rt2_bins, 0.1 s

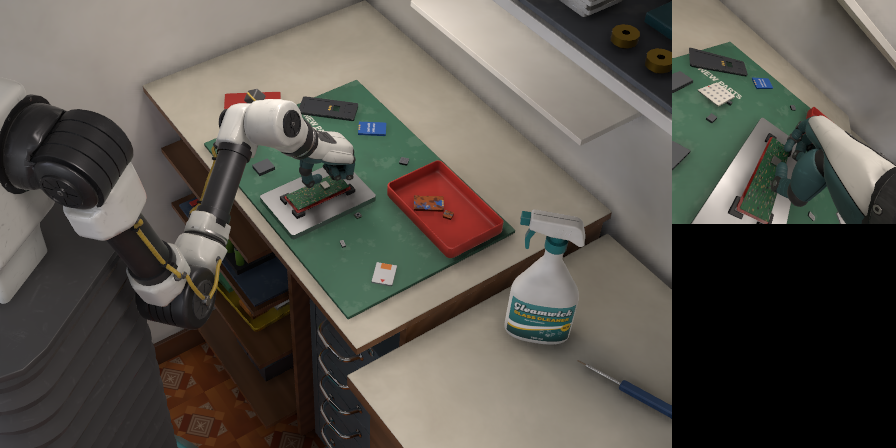R 455 -330 941, 0 0 -100, 81 -59 0, 9, tips 18 30 106, 18 64 107, 6 43 74, -10 40 66, -22 39 60. Base. Camera -716 -800 2172, 64 25 -73, 35 -94 -1

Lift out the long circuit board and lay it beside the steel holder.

0 128 128 125 128 128 128 232 128 128 128 128 128 128 128 128 128 128 128 128 128 128 128 128 128 128
